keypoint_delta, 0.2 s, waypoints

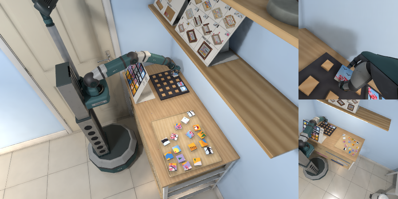R 187 1180 1332, -9 99 10, 95 5 31, 29, tips 15 17 124, 15 78 125, 6 44 67. Base. Camera 1227, -4 76 65, 100 6 0

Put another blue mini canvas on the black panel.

R500504502514501505485499496t500505499i500495500m500500500 B500500500
